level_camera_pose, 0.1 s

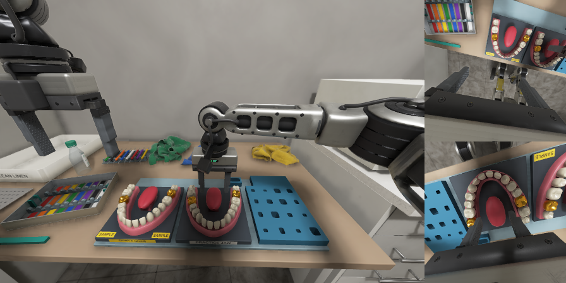R 6 297 311, 0 100 0, -100 0 2, 58. L -241 121 223, 0 100 0, 100 0 -1, 110. Base. Camera 394, 0 43 90, 100 0 0
R501574328500600500400500502058 L440530306500600500600500499110 B500500500

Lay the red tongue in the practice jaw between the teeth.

R501562326500600500400500502098
